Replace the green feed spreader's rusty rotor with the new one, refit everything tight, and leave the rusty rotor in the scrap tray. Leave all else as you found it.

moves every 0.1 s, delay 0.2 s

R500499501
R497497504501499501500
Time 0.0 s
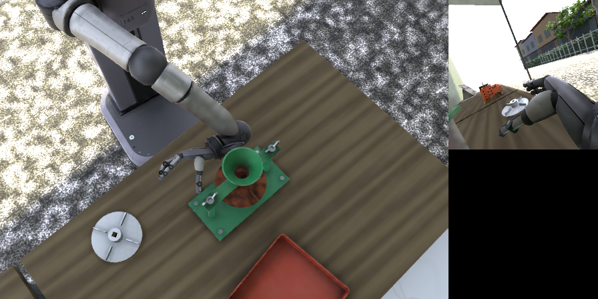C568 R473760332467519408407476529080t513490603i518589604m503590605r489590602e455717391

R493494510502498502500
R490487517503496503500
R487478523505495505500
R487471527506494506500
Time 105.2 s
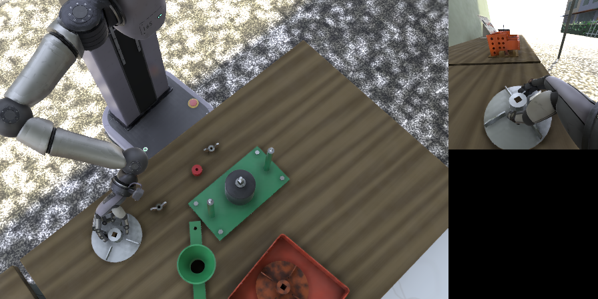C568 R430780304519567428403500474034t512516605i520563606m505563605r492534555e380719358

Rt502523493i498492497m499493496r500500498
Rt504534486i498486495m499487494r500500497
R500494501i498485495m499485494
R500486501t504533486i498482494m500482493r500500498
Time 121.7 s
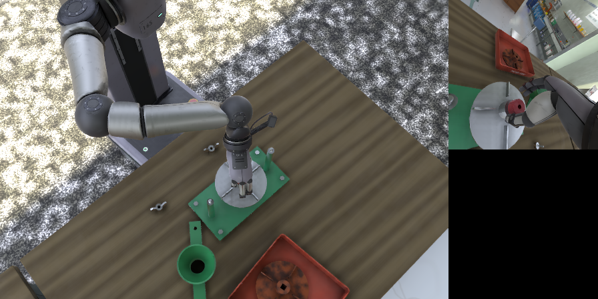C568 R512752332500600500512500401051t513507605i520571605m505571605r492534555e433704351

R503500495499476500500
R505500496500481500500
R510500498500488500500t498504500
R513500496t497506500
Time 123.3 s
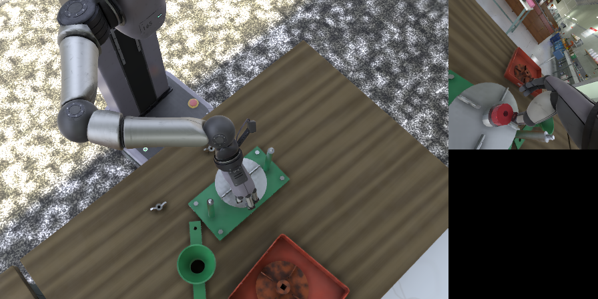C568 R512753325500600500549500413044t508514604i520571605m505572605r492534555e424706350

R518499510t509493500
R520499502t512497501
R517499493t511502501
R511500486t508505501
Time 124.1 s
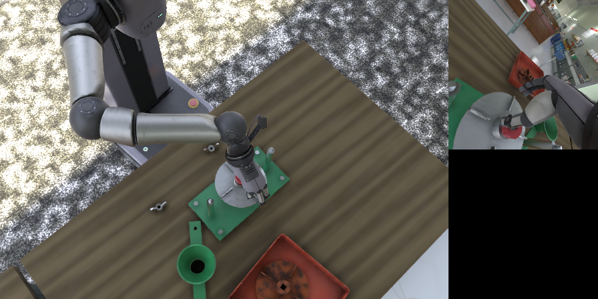C568 R518753326500600500549500413059t520500604i520571605m505572605r492534555e430705351

R481500500t491504501
R483501508t488499501
R487502515t486493500
R495502519t488487500
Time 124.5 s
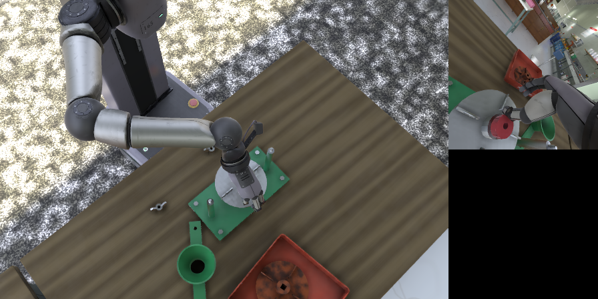C568 R516752323500600500549500413045t525514604i520571605m505572605r492534555e427705350

R503502521t493483500
R511501517t499483500
R517500511t504486500
R518500503t509491501
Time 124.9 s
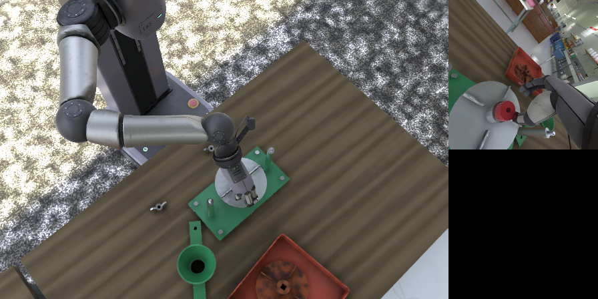C568 R511753327500600500549500413045t505514604i520571605m505572605r492534555e424705350

R517500495t511498501
R511500488t512503501
R505500484t509508501e505506500
R497500483t503510500e496504499
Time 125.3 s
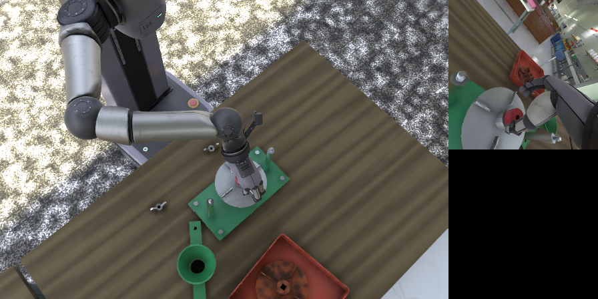C568 R516753329500600500549500413063t508496603i520571605m505572605r492534555e429705351

R490500486t498510500e489503498
R484500492t495509500e485502497
R481500498t493508501
R481501505t488505501
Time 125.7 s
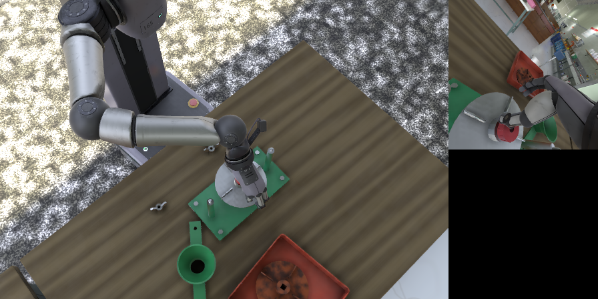C568 R518753325500600500549500413057t524502604i520571605m505572605r492534555e430706350

R484501511t486499501
R492502517t484491501
R500503520t484483501
R509504519t486477501
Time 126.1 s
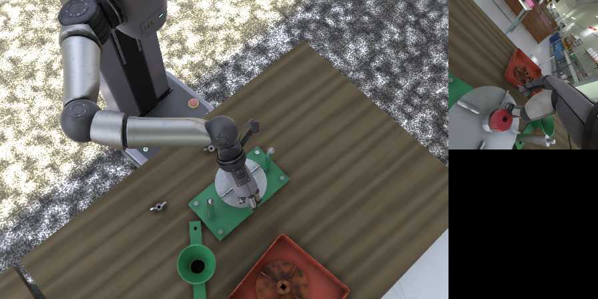C568 R513752324501600500548500412035t523524603i520571605m505572605r492534555e425706350

R516503515t494474501
R518502506t501478500
R517501498t510486501
R512500490t512495501
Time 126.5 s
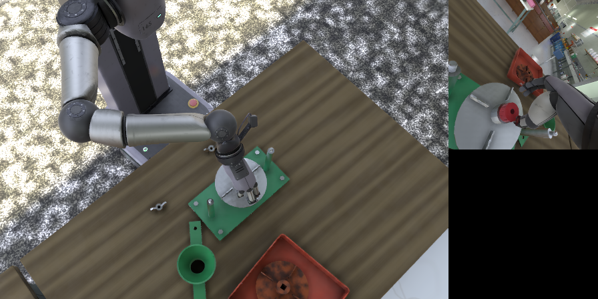C568 R513753329500600500549500413050t497509602i520571605m505572605r492534555e426705350

R507500486t516503502
R500500484t516510503
R494500484t513516503
R488501487t504520501
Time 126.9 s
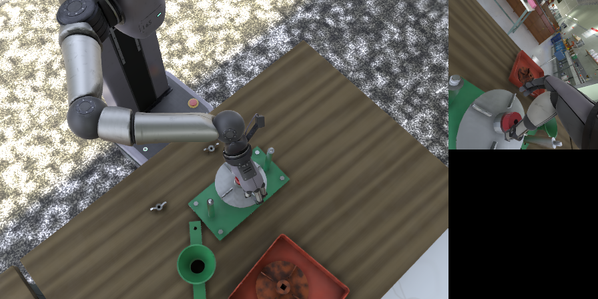C568 R517753328499600500550501413070t505488601i520571605m505572605r492534555e430706351

R483502494t495518500
R482502502t490515500
R484502509t485509500
R489502513t482501501
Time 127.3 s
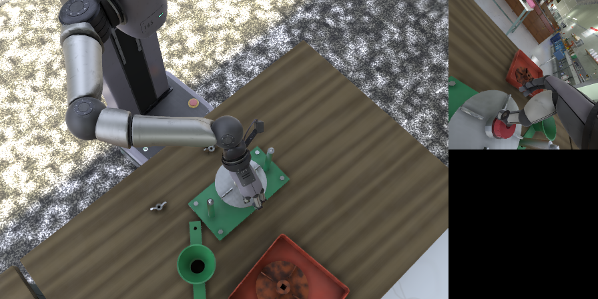C568 R516753325500600500549500413053t530505603i520571605m505572605r492534555e427705350

R496502514t480493502
R499503512t480485503
R500503509t480477503
Rt480472503
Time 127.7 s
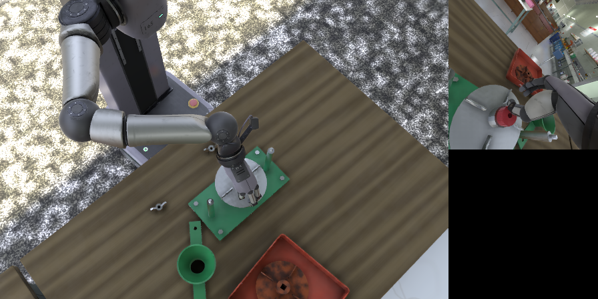C568 R513753327501600500548500412031t524528600i520571605m505572605r492534555e425705350

R496504504t481466502
R495504504t482463500
Rt484459498
Rt485456496
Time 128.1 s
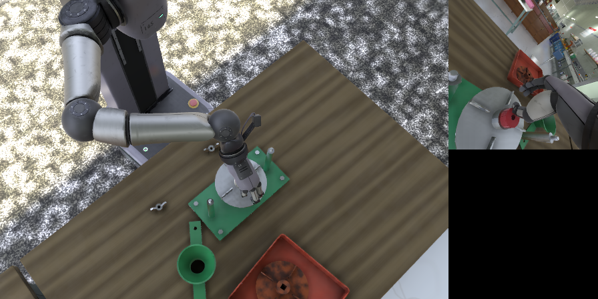C568 R515752328501600500548499413030t514529601i520571605m505572605r492534555e426704350

Rt486455495
R492507508t494473500i500496500m500496500
R489507512t499484501i500495500m500495500
R487507517t500486501i500495500m500495500
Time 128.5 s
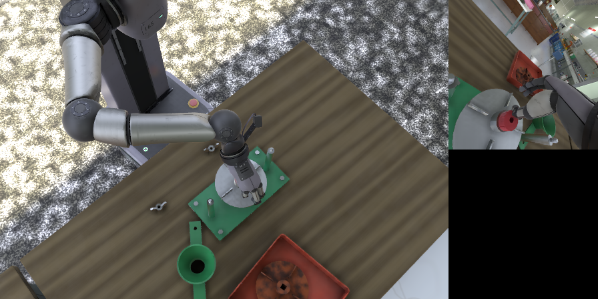C568 R516752327501600500548499413032t512526603i520571605m505572605r492534555e426704350

R488505519t499485503i500495500m500495500e492506498
R489504519500497501500t497483505i500498500m500498500e490506498
R492502517500488501500t495476507i500497500m500497500e485505498
R493501514500477501500t495470508
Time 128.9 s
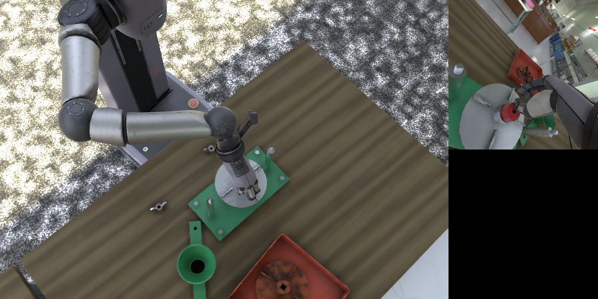C568 R513752330501600500549499413013t517539598i520566605m505566605r492534555e424705350

R495500511501469501500t494463509
R495500510501467501500t493457509
R494500509500476500500t493451508
R493500508500487500500t493446507
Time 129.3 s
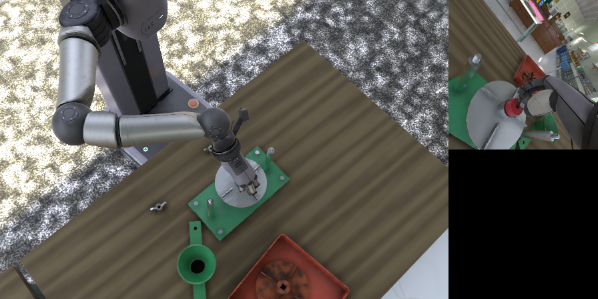C568 R512753332500600500565500424004t517546595i520563605m505563605r492534555e420706349

Rt493444506
Rt494444506
Rt495443504
Rt495441503
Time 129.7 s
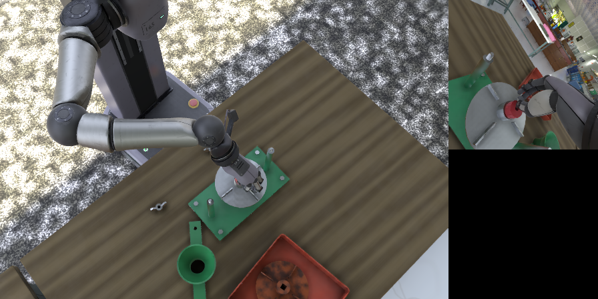C568 R514753332501600499580499440007t515543597i520563605m505563605r492534555e417706349

Rt496459507i500497500m500497500
R489503509t496459506
Rt496477507i500494500m500495500
Rt496480507i500494500m500495500
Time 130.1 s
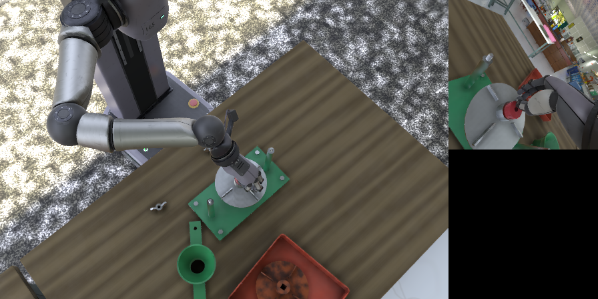C568 R514752332501600499580499440005t516544598i520561605m505561605r492534555e417706349

R492501507t496479508i500494500m500495500
R493500506500500501500i500496500m500495500
R494500505500508501500t496481508i500497499m500498499
R494500505500523501500t496472510i500497499m500498499
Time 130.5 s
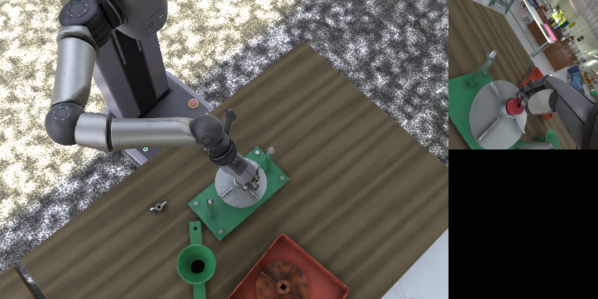C568 R512753333501600500580499440000t516550595i520555606m505556605r492534555e416707349

R494500505500538501500t495467511m500499500
R495499506500546501500t494462512e529495503
R495500507500549500500t493457511e533498504
R496500508500549500500t493452510
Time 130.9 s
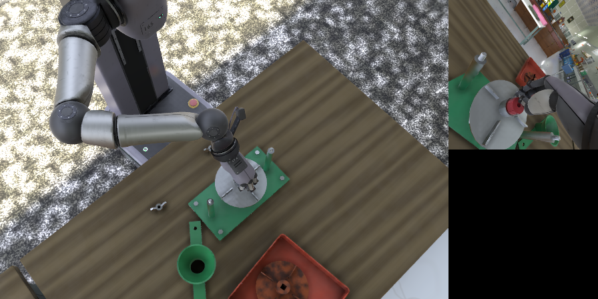C568 R512753333500600500560500420000t517550595i521555605m505553605r492534555e419705349

R496501509500549500500t492447508
R497501511500548501500t492446507
R498502513500548501500
R500503514500548502500t492448505e542499516
